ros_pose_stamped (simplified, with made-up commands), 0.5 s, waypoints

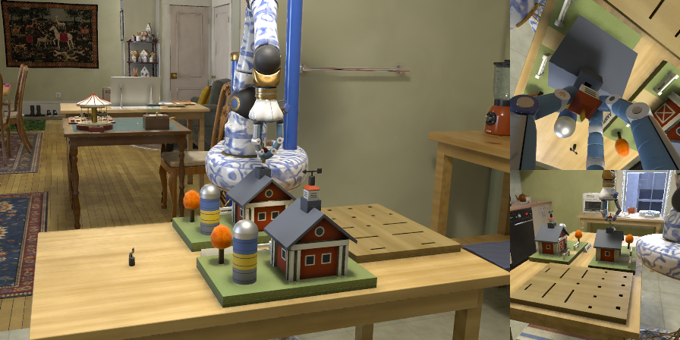R 393 70 214, -2 0 -100, 92 39 -2, 15, tips 0 -31 146, 6 5 145, -6 5 146. Base. Camera 1902 88 488, -98 -3 -21, -3 100 2
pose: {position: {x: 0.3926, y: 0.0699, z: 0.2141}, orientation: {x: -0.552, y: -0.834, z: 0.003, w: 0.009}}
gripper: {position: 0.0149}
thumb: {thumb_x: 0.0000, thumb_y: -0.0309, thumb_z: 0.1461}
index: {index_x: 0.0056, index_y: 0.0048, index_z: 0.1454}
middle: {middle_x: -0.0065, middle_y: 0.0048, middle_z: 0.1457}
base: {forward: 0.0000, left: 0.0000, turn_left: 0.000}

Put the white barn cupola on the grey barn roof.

pose: {position: {x: 0.3917, y: 0.0701, z: 0.2059}, orientation: {x: -0.550, y: -0.835, z: 0.004, w: 0.005}}
gripper: {position: 0.0004}
thumb: {thumb_x: 0.0000, thumb_y: -0.0168, thumb_z: 0.1408}
index: {index_x: -0.0041, index_y: -0.0047, index_z: 0.1377}
middle: {middle_x: 0.0019, middle_y: -0.0025, middle_z: 0.1402}
base: {forward: 0.0000, left: -0.0001, turn_left: 0.000}
